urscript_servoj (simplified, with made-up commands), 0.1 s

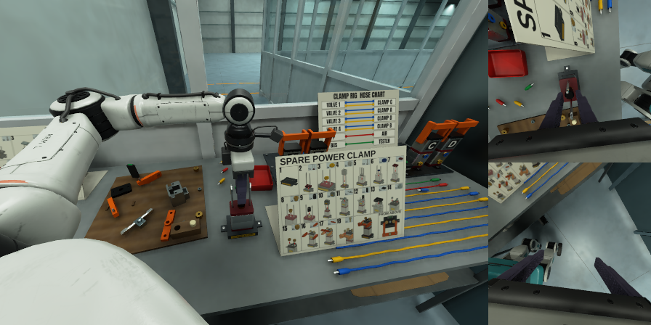R joints 144 75 -100 128 -51 114 -120, 260 -310 327, 0 0 -100, 0 -100 0, 128. L joints 100 59 -94 112 97 -92 7, 422 268 162, 0 0 -100, -72 -69 0, 32. Torso joints 372. Base. Head 36 36. Camera 141 52 537, 65 48 -59, 59 -81 0
right: servoj([2.5198, 1.3122, -1.7508, 2.2313, -0.8939, 1.9824, -2.0972])
right: rq_move(0)
left: servoj([1.7495, 1.0235, -1.6450, 1.9507, 1.6880, -1.6092, 0.1196])
left: rq_move(192)
set_torso([0.372])
set_base([0.000, 0.000, 0.0000])
set_head([0.6289, 0.6297])

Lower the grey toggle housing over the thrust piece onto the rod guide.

left: servoj([1.8195, 1.0093, -1.5864, 1.9150, 1.7632, -1.7118, 0.1157])
set_base([0.000, 0.000, 0.0003])
set_head([0.6294, 0.6308])
